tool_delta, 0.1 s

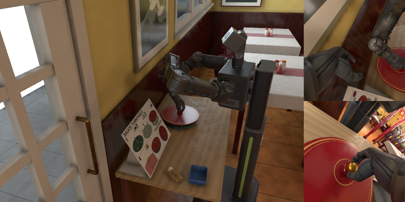R 180 902 1527, -1 100 0, 69 0 -73, 25, tips 13 20 104, 20 58 105, 6 58 105, -8 34 53, -18 33 48. L 68 634 1448, 1 100 0, 51 0 -86, 24, tips 13 -14 104, 13 -65 105, 5 -36 63, -8 -34 55, -17 -33 50. Base. Camera 994, -1 47 88, 100 3 0

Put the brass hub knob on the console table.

R499501500499500432485t501514496i499490498m499491497r500500499l501500498 L500500500500500500501t500500500i500500500m500500501r500500500l500500500 B500500500
